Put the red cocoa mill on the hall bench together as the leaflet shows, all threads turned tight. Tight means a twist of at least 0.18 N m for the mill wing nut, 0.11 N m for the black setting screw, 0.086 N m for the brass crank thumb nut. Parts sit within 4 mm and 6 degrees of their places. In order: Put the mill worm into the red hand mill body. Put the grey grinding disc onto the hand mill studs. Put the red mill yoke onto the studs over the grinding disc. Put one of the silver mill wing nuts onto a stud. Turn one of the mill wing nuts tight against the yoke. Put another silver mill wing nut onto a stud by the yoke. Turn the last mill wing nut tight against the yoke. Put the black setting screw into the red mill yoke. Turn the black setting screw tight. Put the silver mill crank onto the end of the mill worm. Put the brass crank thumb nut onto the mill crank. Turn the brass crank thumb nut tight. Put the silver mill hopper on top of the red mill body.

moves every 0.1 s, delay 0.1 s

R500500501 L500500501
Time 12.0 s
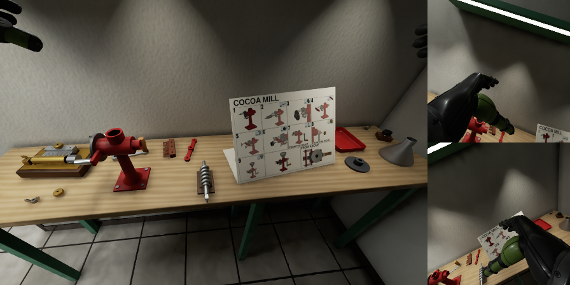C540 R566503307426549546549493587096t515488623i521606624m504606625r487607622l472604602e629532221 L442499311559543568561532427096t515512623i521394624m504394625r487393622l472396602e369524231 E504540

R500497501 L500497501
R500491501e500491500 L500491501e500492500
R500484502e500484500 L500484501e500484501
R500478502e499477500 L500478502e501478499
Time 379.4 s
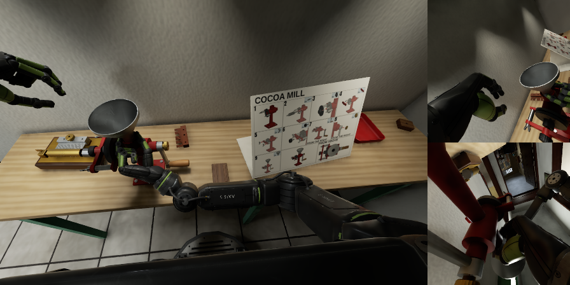C554 R442587322472449581405499467014t515527624i516568625m506545563r490543556l478542551e554609291 L408556329531588535443547433020t515471624i524436626m506436625r490460566l479461560e369574242 E495554

R501500499499500501500
hold
hold
hold
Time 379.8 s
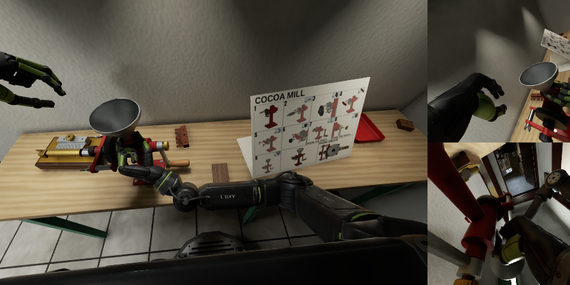C554 R442587322472450582406499467014t516527625i516568625m506545563r490543556l478542551e554609291 L408556329531588535443547433020t515471624i524436626m506436625r490460566l479461560e369574242 E495554

R501501499499500500500
R501503499498500499500
R501504499
R500505499498500499500
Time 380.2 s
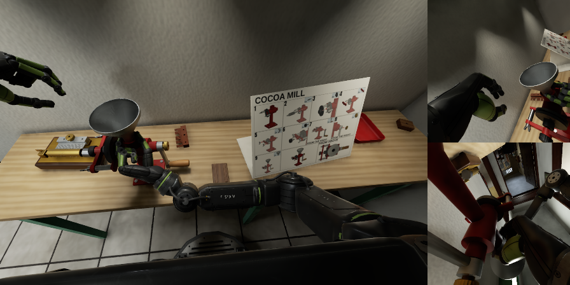C554 R442588322472451582405499467014t515527624i516568625m506545563r490543556l478542551e554609291 L409556329531588535443547433020t515471624i524436626m506436625r490460566l479461560e369574242 E495554

R501498499499500500500
hold
hold
hold
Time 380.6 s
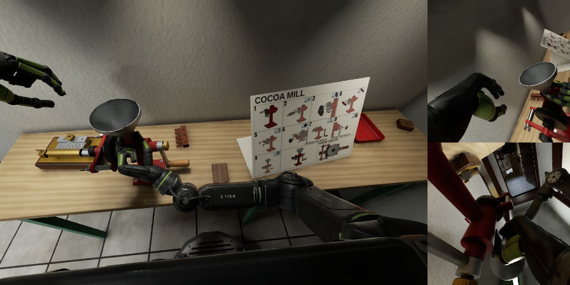C554 R442587322472452583405499467014t516527625i516567625m506545563r490543556l478542551e554610291 L408556329531588535443547433020t515471624i524436626m506436625r490460566l479461560e369574242 E495554

hold
hold
R501501499500500499500
R501502499
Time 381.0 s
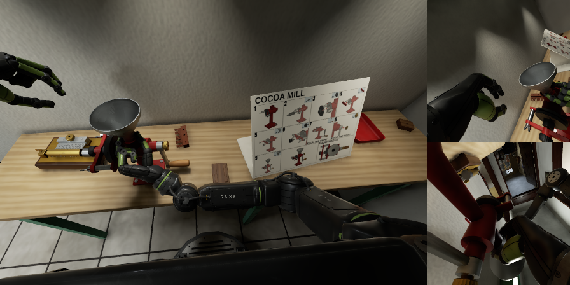C554 R442587322472452583405499467014t516527625i516567625m506545563r490543556l478542551e554610291 L409556329531588535443547433020t515471624i524436626m506436625r490460566l479461560e369574242 E495554

R501503499
R501505498499500499500
R501499499500500500500
R501498499500500500500
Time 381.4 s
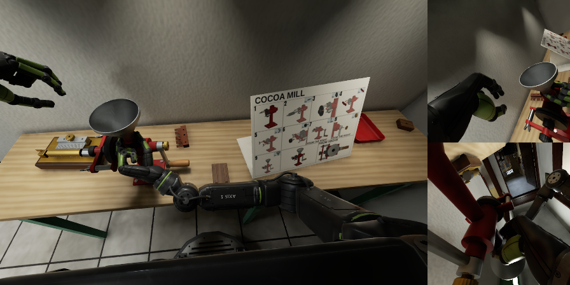C554 R442588322472452583405500468014t515527625i516568625m506545563r490543556l478542551e554610291 L409556329531588535443547433020t515471624i524436626m506436625r490460566l479461560e369574242 E495554

hold
hold
hold
hold
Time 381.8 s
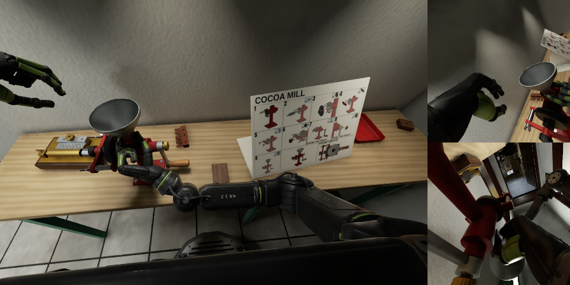C554 R442587322471452583405500468014t516527625i516567625m506545563r490543556l478542551e554610290 L408556329531588535443547433020t515471624i524436626m506436625r490460566l479461560e369574242 E495554

hold
R501501499499499499500
R501503499
R501504499499500499500
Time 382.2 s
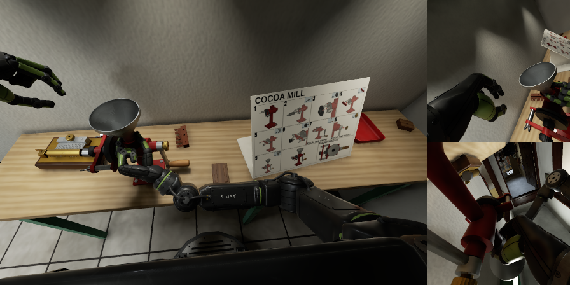C554 R442587322471453583406501467014t516527625i516567625m506545563r490543556l478542551e555610290 L409556329531588535443547433020t515471624i524436626m506436625r490460566l479461560e369574242 E495554

R501499499500500500500
R501498499500500500500
hold
hold
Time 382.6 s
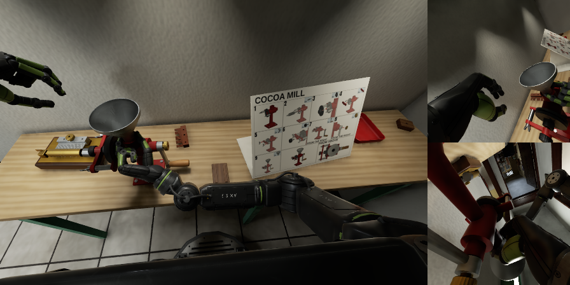C554 R442587322470453583406501467014t516527625i516567625m506545563r490543556l478542551e555610291 L408556329531588535443547433020t515471624i524436626m506436625r490460566l479461560e369574242 E495554

hold
hold
R501499499
hold
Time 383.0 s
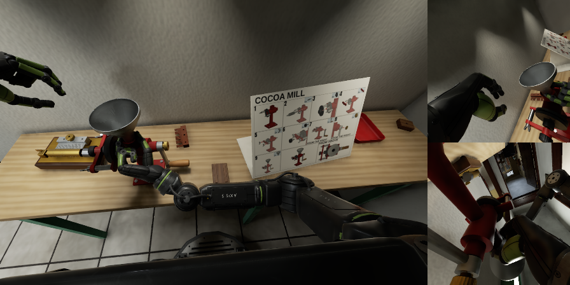C554 R442587322470453583406501467014t516527625i516567625m506545563r490543556l478542551e555610290 L408556329531588535443547433020t515471624i524436626m506436625r490460566l479461560e369574242 E495554

hold
hold
hold
Rt502515496i501486496
R501499499500500500500t499500500i500499500
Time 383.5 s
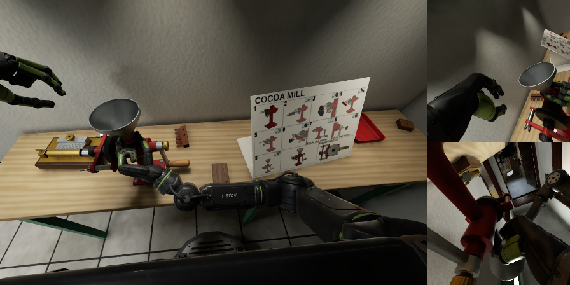C554 R442587322470453583406501467015t516526625i516567625m506545563r490543556l478542551e555610290 L409556329531588535443547433020t515471624i524436626m506436625r490460566l479461560e369574242 E495554

Rt500498500i500502500
R502499499500500500500t501496500i501504500
R502499499t501489499i501510500m500499503r500499502l500499501
R501499499500500500500t500484499i500516500m500500506r500500504l501498505
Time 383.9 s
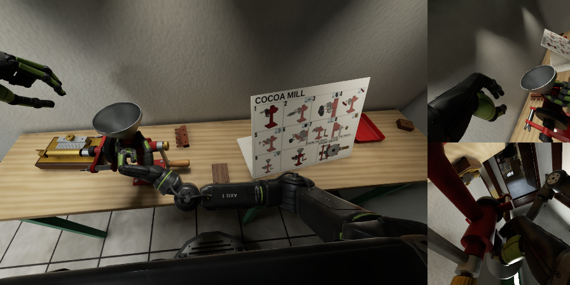C554 R442587322470454583406501467023t517521625i516573625m506544563r490543556l478542551e555610290 L409556329531588535443547433020t515471624i524436626m506436625r490460566l479461560e370574242 E495554

R501499499t499487499m500500506r500499505l500499503
Rt499495500i499505500m500500506r500497505l501498506
Ri499498500m500500505r500497504
Rt499502500m500499504r500498503
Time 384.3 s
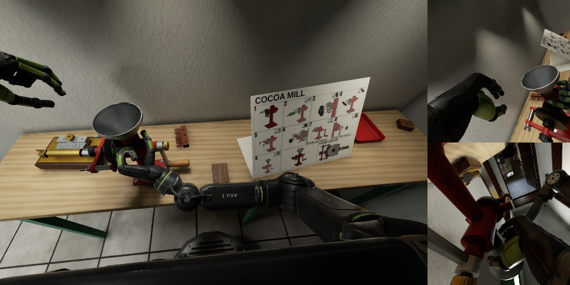C554 R442587322470454583406502467039t516510624i515584625m506544571r490540563l479539557e555610290 L409556329531588535443547433020t515471624i524436626m506436625r490460566l479461560e370574242 E495554

Rm500500503r500500502l500500502
Rr500500502
hold
hold
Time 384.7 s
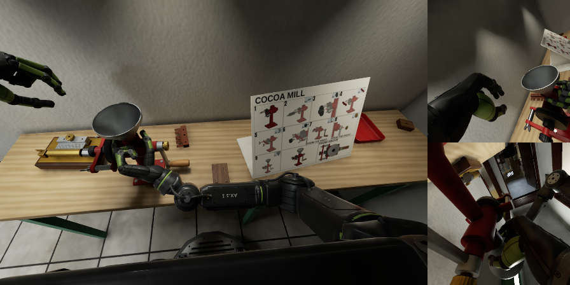C554 R442587322470454583406502467037t515511624i515582625m506544574r490540565l478539559e555610290 L409556329531588535443547433020t515471624i524436626m506436625r490460566l479461560e370574242 E495554

hold
Rr500501501
hold
hold
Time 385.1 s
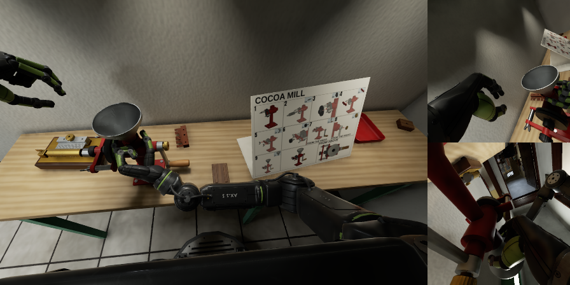C554 R442587322470454583406502467037t515511624i515582625m506544574r490540566l478539559e555610290 L409556329531588535443547433020t515471624i524436626m506436625r490460566l479461560e370574242 E495554

R503499495
R505499488
R508499481
R511499475
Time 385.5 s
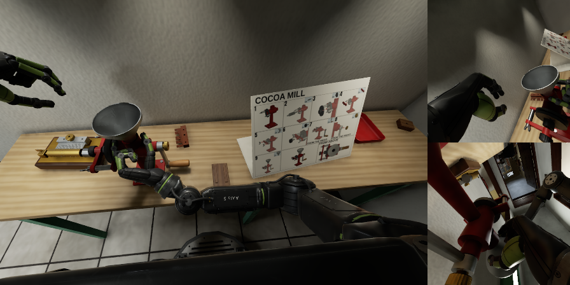C554 R443588319470454583406502467037t515511624i515582625m506544574r490540566l478539559e556610289 L409556329531588535443547433020t515471624i524436626m506436625r490460566l479461560e370574242 E495554

R512499471
R512499470
R512499471e506507488
R511499471e505506488
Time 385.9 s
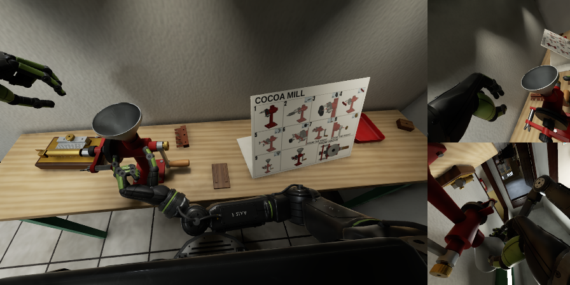C554 R448587305470454583406502467037t515511624i515582625m506544574r490540566l478539559e560615282 L409556329531588535443547433020t515471624i524436626m506436625r490460566l479461560e369574242 E495554

R510499474e504506488
R508499481e503505490
R505499489e501503494
R503499495e499501498
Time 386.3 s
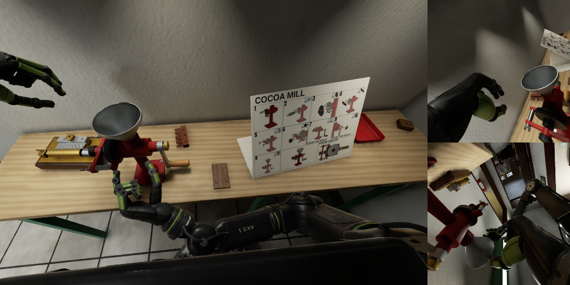C554 R451587297470454583406502467037t515511624i515582625m506544574r490540566l478539559e562616279 L409556329531588535443547433020t515471624i524436626m506436625r490460566l479461560e369574242 E495554

hold
hold
hold
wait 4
R498499506t500504500i500497500
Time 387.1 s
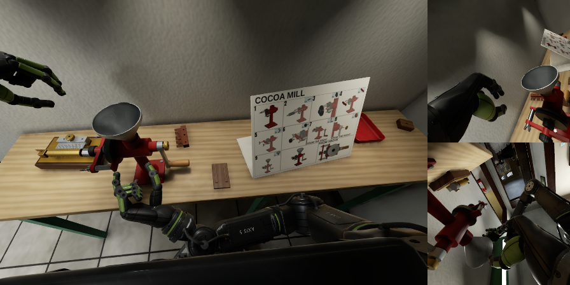C554 R451587296470454583406502467037t515511624i515582625m506544574r490540566l478539559e562617278 L409556329531588535443547433020t515471624i524436626m506436625r490460566l479461560e369574242 E495554

R495499513t501513499i501488499m500500498r500500498l501500499
R494498518t501505500i501495500m500499500r500500499l501500500
R493498522t500499500i500501500r500499500
R492498523m500500501r500500501l500500501
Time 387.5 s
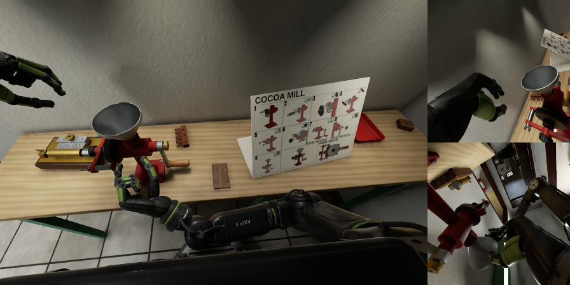C554 R449587303470454583406502467025t516519624i516575625m506543573r490540565l479539559e561616281 L409556329531588535443547433020t515471624i524436626m506436625r490460566l479461560e369574242 E495554

R491498523
R491498523
R492498523e492491514
R492498524
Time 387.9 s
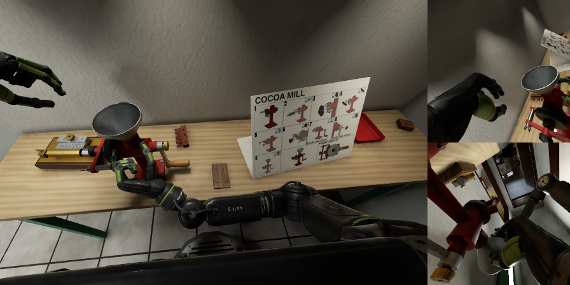C554 R444587313470454583406501467032t515514624i515579625m506544574r490540566l479539560e558613285 L409556329531588535443547433020t515471624i524436626m506436625r490460566l479461560e370574242 E495554

R492498523
R494499517
R497499511
R499499505
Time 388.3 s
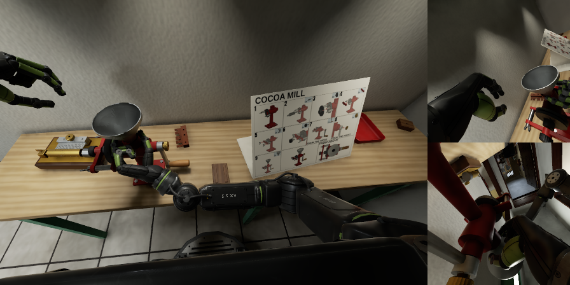C554 R441587323470454583406502467032t515514624i515579625m506544574r490540566l479539560e554610290 L409556329531588535443547433020t515471624i524436626m506436625r490460566l479461560e370574242 E495554

hold
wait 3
Rt500506500i500495500
hold
Ri500495500
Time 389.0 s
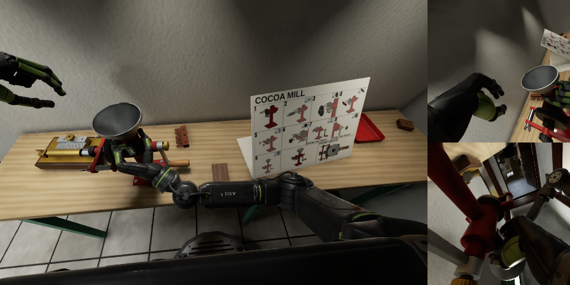C554 R441587323470454583406502467031t515515624i515578625m506544574r490540566l479539560e554609291 L409556329531588535443547433020t515471624i524436626m506436625r490460566l479461560e370574242 E495554

Rt500504500i500495500
Rt500498500i500495500
Ri500498500
Rt500503499i500496499r500500499l500500499
Rt500507500i500495499m500500497r500500497l500500497
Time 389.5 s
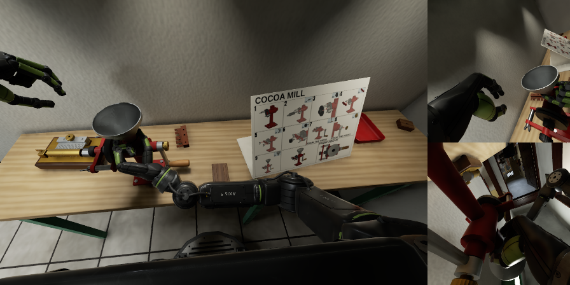C554 R441587323470454583406502467026t515517624i515572626m506544574r490540566l479539560e554609291 L409556329531588535443547433020t515471624i524436626m506436625r490460566l479461560e370574242 E495554

Rt500506500i500496499
Ri501496500m500500497r500500497
Rt500505499i501495499m500500497r500500497l501501498
Ri501494499m500500497l501501498
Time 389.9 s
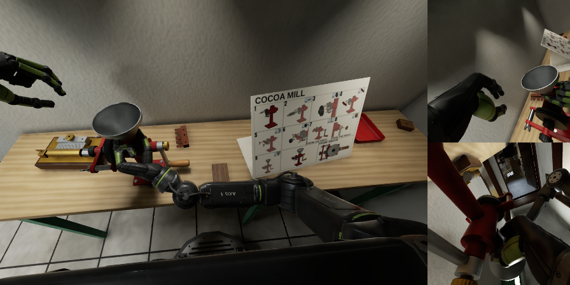C554 R441587323470454583406502467023t516520624i515572625m506544571r490540563l479539557e554609291 L409556329531588535443547433020t515471624i524436626m506436625r490460566l479461560e370574242 E495554

Rt499506499m500500497r500501498l500501498
Rt500506499i500494499m500500497r500501498l500501498
hold
Rt500507499r499501498
Rm500501499l500500499
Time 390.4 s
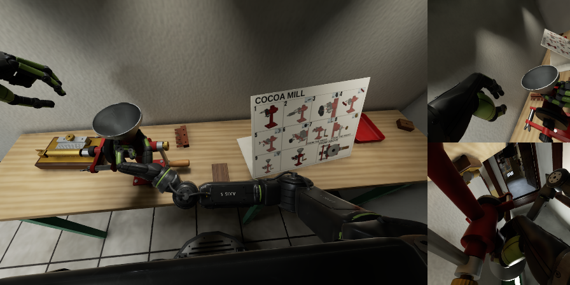C554 R441587323470454583406502467022t516520624i515571625m506544566r490541560l479541554e554609291 L409556329531588535443547433020t515471624i524436626m506436625r490460566l479461560e370574242 E495554

Ri501493499
Rm500501499r500501499l500500499
Rt500507499m500500499r500501499
Rt500508499
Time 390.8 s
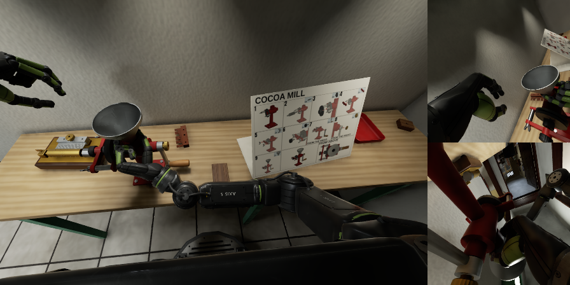C554 R441587323470454583406502467022t516520624i516571625m506545565r490542558l478541553e554609291 L409556329531588535443547433020t515471624i524436626m506436625r490460566l479461560e370574242 E495554

Rm500500499r500500499l500500499
Ri501492499m500500499
Rr500500499l500501499
Rt500508499m500500499r500501499
Ri500491498r500501499
Rt500509499
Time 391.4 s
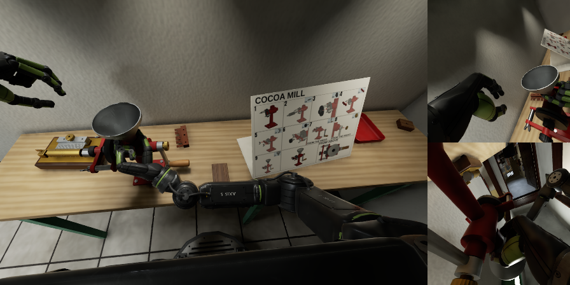C554 R441587323470454583406502467022t516521624i516571626m506545564r490543557l478542552e554609291 L409556329531588535443547433020t515471624i524436626m506436625r490460566l479461560e370574242 E495554

Rm500500499r500500499
Rl501500499
R501498500i501491498
Rt500509498
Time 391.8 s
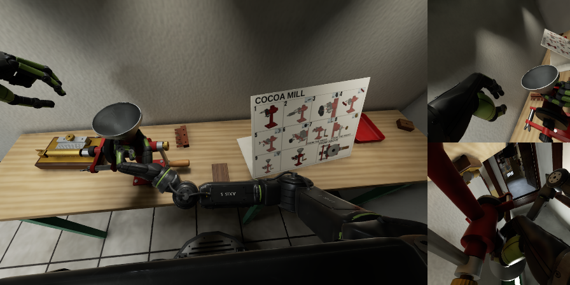C554 R441587323470454583406502467021t516521624i515570625m506545563r490543556l478542551e554609291 L409556329531588535443547433020t515471624i524436626m506436625r490460566l479461560e370574242 E495554

R502498499t500510498
Rt500511498i501489498
Rt500511498
hold
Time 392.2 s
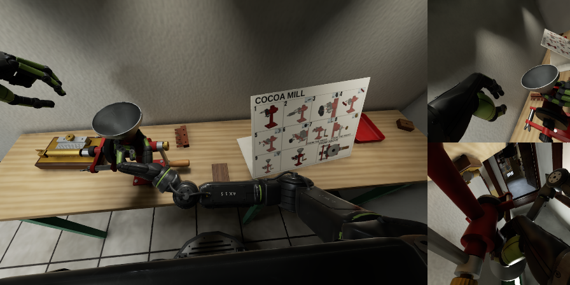C554 R441587323470454583406502467020t516522624i515570625m506545563r490543556l478542551e554609291 L409556329531588535443547433020t515471624i524436626m506436625r490460566l479461560e370574242 E495554

Rt500504499i501496499
Rt500498500i500502500
R501498500t500496500i500505500
Rt500494500i500506500
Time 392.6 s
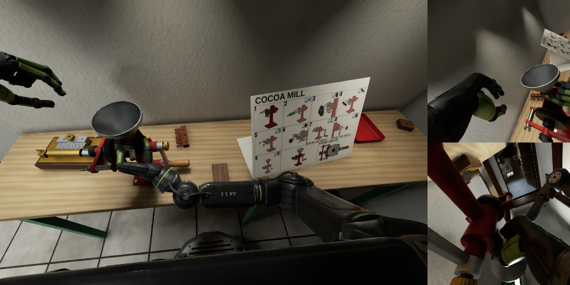C554 R441587323470454583406502467018t516523624i515568625m506545563r490543556l478542551e554609291 L409556329531588535443547433020t515471624i524436626m506436625r490460566l479461560e370574242 E495554

Rt499488500i500513500m500499503r500499502l500499501
Rt499488500i500513500m500499506r500497503l501498505
Rt499493500i500509500r500498506l500499504
Rt500499500i500502500m500500506r500499504l501498504
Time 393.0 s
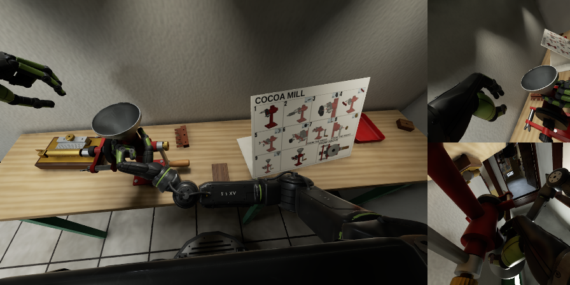C554 R441586324470454583406502467035t516512624i515581625m506544566r490542557l478541552e554609291 L409556329531588535443547433020t515471624i524436626m506436625r490460566l479461560e370574242 E495554

Rt500502500m500500506l500499504
Rr500500502l500499504
Rr500500502
Rr500500502
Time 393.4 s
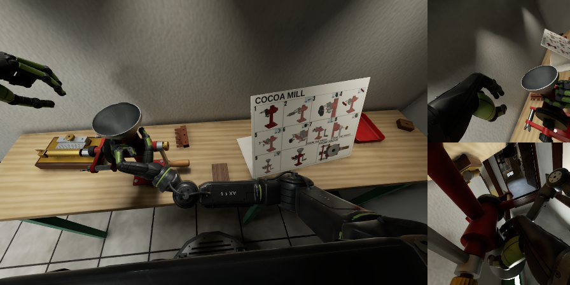C554 R441586324470454583406502467037t515511624i515583625m506543573r490540562l478539558e554609291 L409556329531588535443547433020t515471624i524436626m506436625r490460566l479461560e370574242 E495554

Rm500500501r500500502l501500501
Rr500500502
Rr500500502
hold
hold
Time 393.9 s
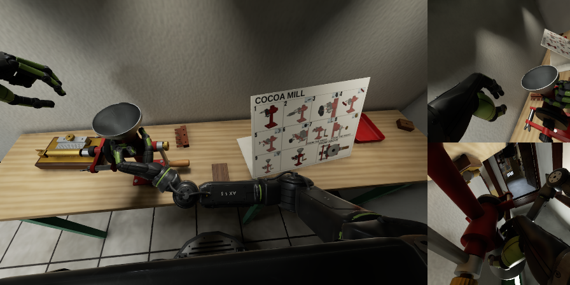C554 R441586323470454583406502467037t515511624i515583625m506543574r490540566l479539559e554609291 L409556329531588535443547433020t515471624i524436626m506436625r490460566l479461560e370574242 E495554

hold
R502499495
R505499488
R509499480
R511499474
R512499471
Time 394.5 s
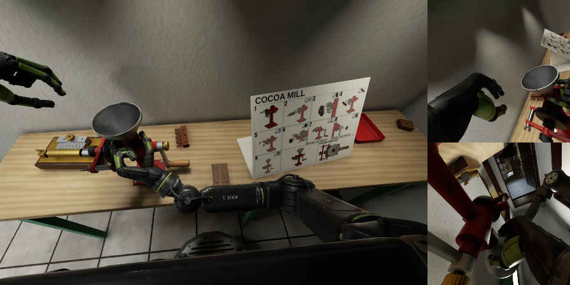C554 R443586319470454583406502467037t515511624i515583625m506543574r490540566l479539559e556611289 L409556329531588535443547433020t515471624i524436626m506436625r490460566l479461560e370574242 E495554

R512499470e506507489
R512499470e506506489
R512499471e505507487
R510499475e504507488
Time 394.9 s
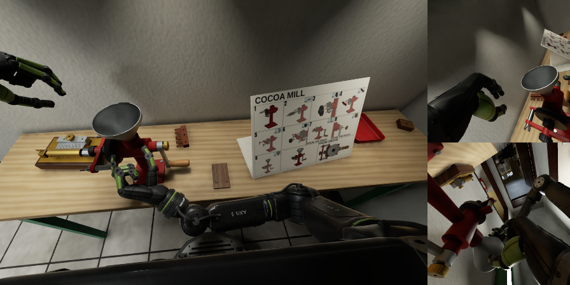C554 R447586306470454583406502467037t515511624i515583625m506543574r490540566l479539559e559614283 L409556329531588535443547433020t515471624i524436626m506436625r490460566l479461560e369574242 E495554

R508499481e502505491
R505499488
R503499495
hold
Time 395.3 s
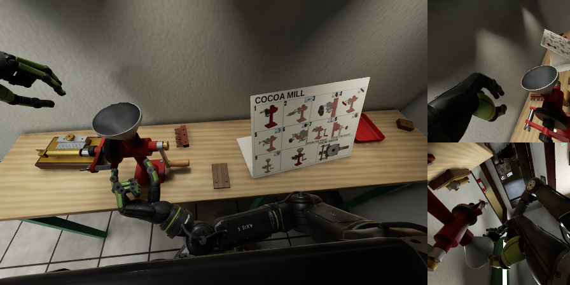C554 R450586298470454583406502467037t515511624i515583625m506543574r490540566l479539559e561616279 L409556329531588535443547433020t515471624i524436626m506436625r490460566l479461560e369574242 E495554

R501499500
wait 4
R501500500
hold
hold
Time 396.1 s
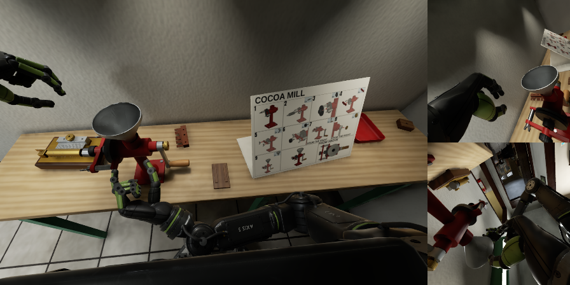C554 R450586298470454583406502467037t515511624i515583625m506543574r490540566l479539559e561616279 L409556329531588535443547433020t515471624i524436626m506436625r490460566l479461560e369574242 E495554

R501499499
R500499500i500499500
R498499506t500505500i500495500m500500499
R496499514t500503500i500497500m499500500
R493499521t500504500i500496500m500500499
R491499526t499500500i499500500m500500501
